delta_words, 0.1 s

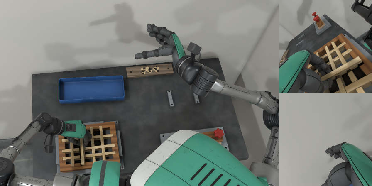R 71 851 659, -92 25 29, 31 7 95, 96, tips 15 -12 123, 21 106 124, 4 106 125, -13 107 122, -28 104 102. L -144 1419 568, 17 98 -4, -97 16 -16, 8, tips 15 -33 124, 24 -56 126, 7 -57 125, -10 -43 56, -22 -41 51. Base. Camera 1459, 6 87 50, 100 -6 0

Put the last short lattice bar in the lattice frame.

R right 0 L left 3 down 3 cw 1 tipright 1 close 8t501492498i499504498m500504498r500500500l501501501 B500500500
